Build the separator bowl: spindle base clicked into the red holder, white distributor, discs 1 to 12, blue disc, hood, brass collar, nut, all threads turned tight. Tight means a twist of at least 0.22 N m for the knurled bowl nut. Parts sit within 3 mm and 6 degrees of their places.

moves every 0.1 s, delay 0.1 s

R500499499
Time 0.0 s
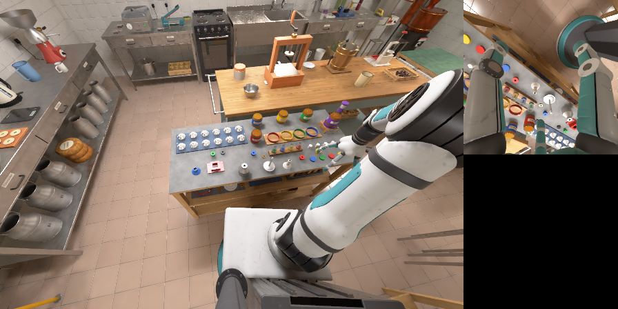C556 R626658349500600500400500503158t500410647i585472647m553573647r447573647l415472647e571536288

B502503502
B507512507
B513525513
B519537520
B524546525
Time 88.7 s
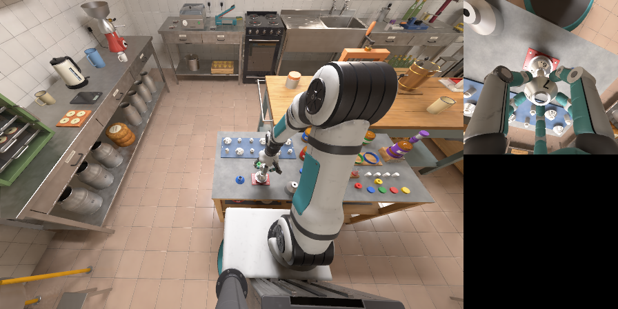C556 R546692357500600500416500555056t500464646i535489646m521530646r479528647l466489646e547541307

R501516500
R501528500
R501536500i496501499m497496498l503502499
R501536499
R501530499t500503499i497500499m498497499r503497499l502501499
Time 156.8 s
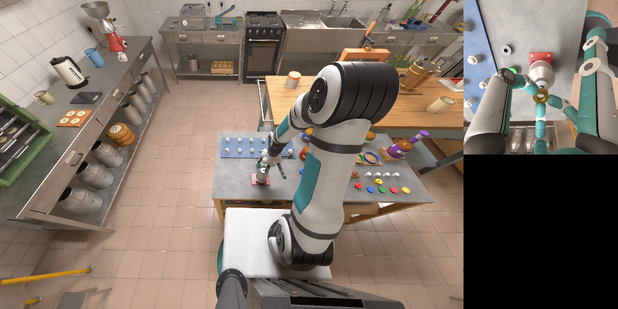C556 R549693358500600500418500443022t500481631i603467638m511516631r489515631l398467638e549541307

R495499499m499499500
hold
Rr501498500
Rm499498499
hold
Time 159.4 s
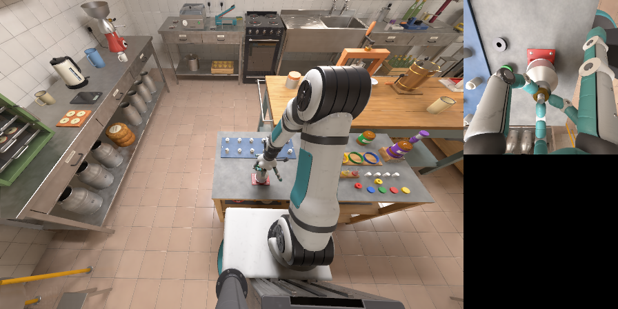C556 R546703358500600500419500441027t500479632i603467638m513518632r488517633l398467638e547547316

Ri504498496m502503500l493498494
Ri504498496l493498494
Ri504499497l495498495
Ri505499496l496499497
Rl498499498
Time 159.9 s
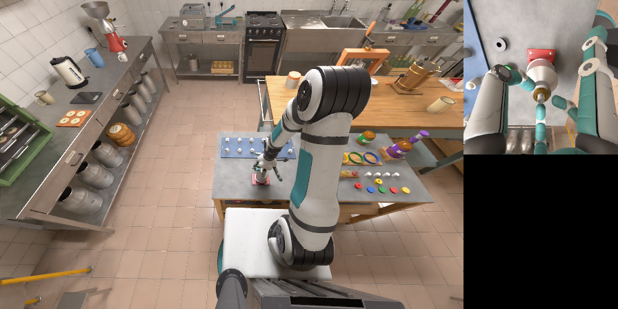C556 R546703358500600500419500441039t500473632i604466637m516522632r484522633l390464631e547547316

Ri504499497
hold
Ri504499497
R501498499i504498496
R501491499
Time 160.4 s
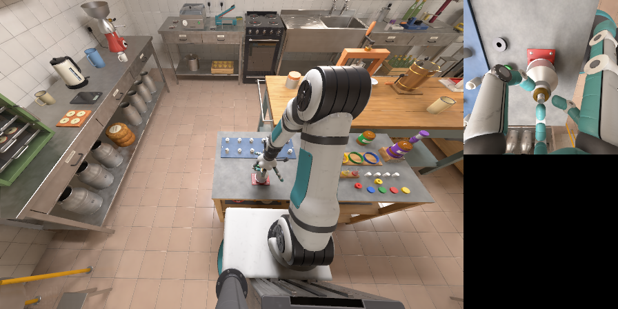C556 R546703358500600500419500441039t500473632i610465632m516522632r484522633l388463629e547547316

R501483499i503499497
R500478499
R500479499i503499497
R501487499
hold
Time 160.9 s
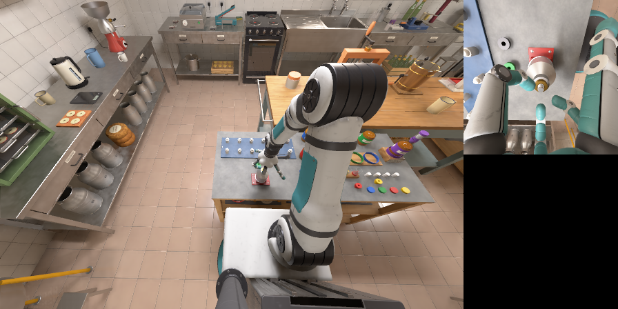C556 R546695358500600500419500441039t500473632i611464631m516522632r484522633l388463629e547542309

hold
hold
Rt500499501
Rt500492506i499501501m504506506r496506506l503501503
Rt500475515i490503508m516522515r484521515l512504510
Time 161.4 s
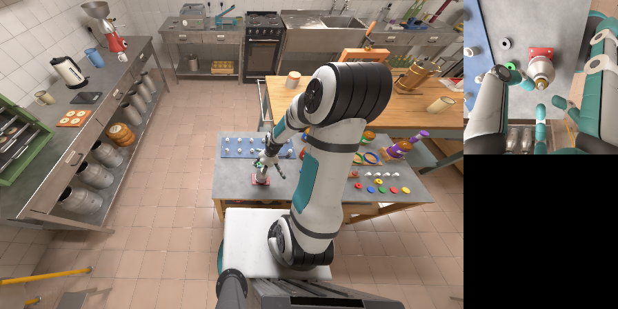C556 R546694358500600500419500441040t500472633i611464631m516522633r484523633l388463629e547542308

Rt500458515i481506513m526536515r474536515l521507514
Rt500453508i479507512m530541507r470541507l523507514
Rt500463499m522530499r478530499l516505508
hold
hold
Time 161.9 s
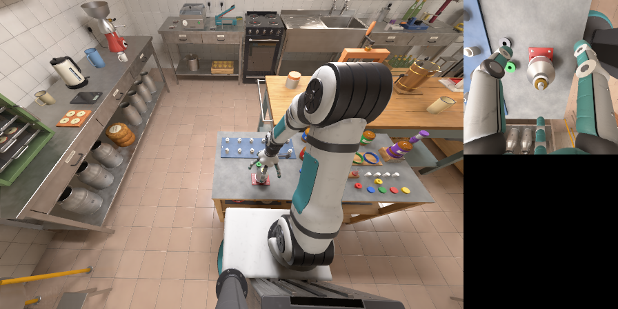C556 R546694358500600500419500441155t500414648i586472647m550569648r449569648l413471646e547542308

hold
R501498499t500505500i498500500m499499500r501499500l503501501
R501497500t500510500i495502500m497496500r503496500l506502501
R502496501500499500500t500512500i492502500m495493500r505494500l509503500
R504496504500497500500t500509500i491503500m494492500r505493500l510503500
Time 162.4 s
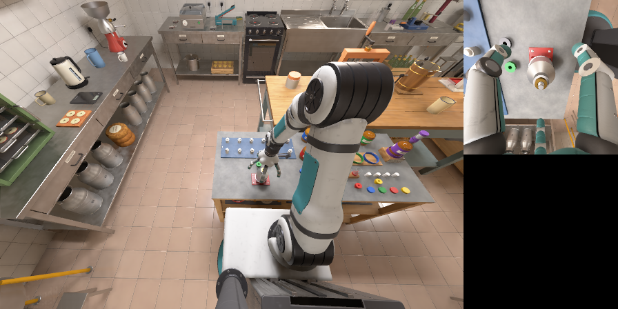C556 R546693358500600500419500441152t500418647i581474647m550569647r450569647l419473647e547542308

R506497507500496500500t500506500i491503500m494492500r506492500l509503500
R507499509500496500500t500505500i490503500m494492500r506492500l509503500
R509500511500495500500t500504500i490503500m494491500r506492500l510503500
R510501513501494500500t500505500i490503500m493491500r506492500l510504500
R510503513501493500500t500506500i490503500m493491500r506492500l510504500
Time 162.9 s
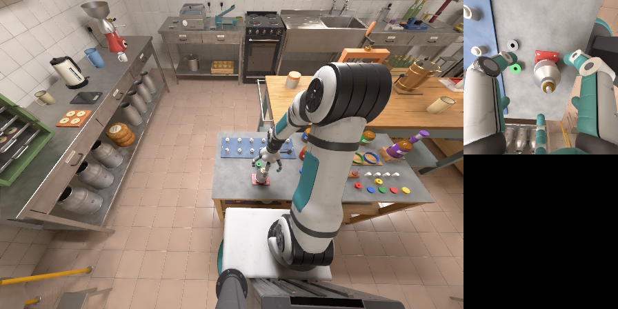C556 R550693363500600500425500434124t500429647i566478647m541556647r459557647l434478647e548543310

R510504513500493500500t500507500i490503500m493491500r506492500l510504500
R510506512500493500500t500507500i490504500m494491500r506491500l511503500
R509507512500494500500t500508500i490504500m494491500r506491500l511503500
R508509511500494500500t500508500i489504500m493491500r506491500l511503500
R508510510500493500500t500508500i489503500m493490500r507491500l511504500
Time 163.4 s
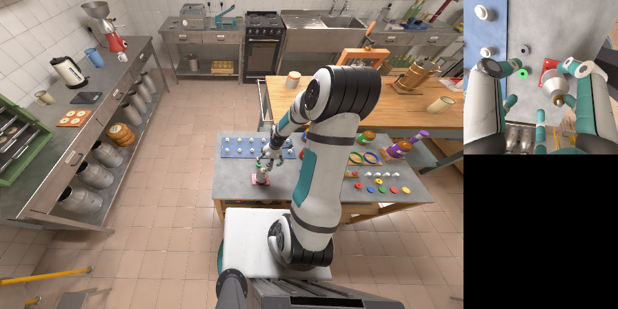C556 R554696370500600500433500426095t500440647i551484647m531542647r468544647l450484647e551547315

R507512509501493500500t500508500i489503500m493490500r507491500l511504500
R507513509501493500500t500509500i489504500m493490500r507491500l511504500
R507515508500493500500t500510499i489504499m493491499r507491499l511503499
R507515508500493500500t500511499i494502499m497495499r504495499l506502499
R506516508501493500500t500511500i494502500m497496500r504495500l505502500
